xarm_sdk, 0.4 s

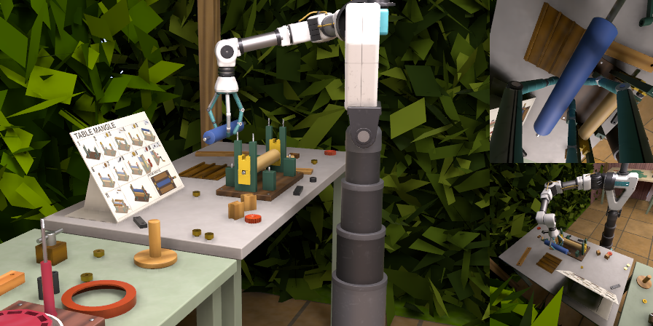R 487 -440 169, 1 0 -100, -97 24 -1, 53, tips 0 -36 200, 26 18 199, -26 18 199. Base. Camera 6 1903 634, 17 -96 -24, -98 -17 -1
arm.set_servo_cartesian([487.0, -440.1, 169.0, -179.4, -0.1, -103.8])
arm.set_gripper_position(258)
arm.move_thumb(0.0, -35.5, 199.6)
arm.move_index(26.1, 17.7, 198.9)
arm.move_middle(-26.4, 17.6, 199.0)
base.move(0.0, 0.0, 0.0)

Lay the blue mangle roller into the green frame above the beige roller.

arm.set_servo_cartesian([409.6, -389.2, 235.0, -179.9, 0.1, -103.8])
arm.set_gripper_position(187)
arm.move_thumb(0.0, -26.2, 198.1)
arm.move_index(19.4, 11.0, 197.2)
arm.move_middle(-20.8, 11.7, 197.7)
base.move(0.0, -0.1, 0.0)
